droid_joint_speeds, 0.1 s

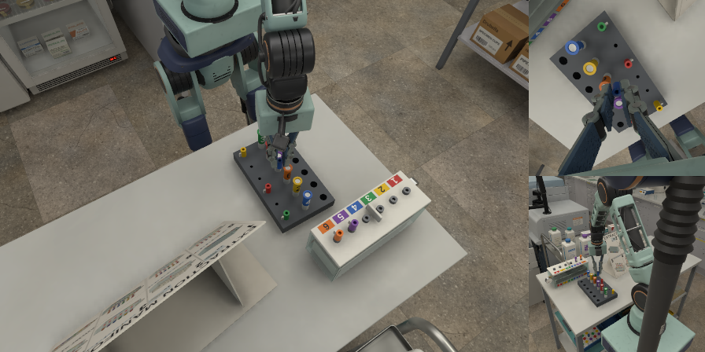R joints -5 31 -20 107 13 45 2, 491 -90 142, -1 -1 -100, -40 -92 1, 13. Torso joints 440. Base. Camera 839 -354 792, -43 28 -86, 54 84 0

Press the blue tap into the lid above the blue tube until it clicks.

[-0.32, 0.39, -0.28, -0.86, 0.22, 0.58, 1.47, 1.00, 0.000, 0.000, 0.000, 0.00]
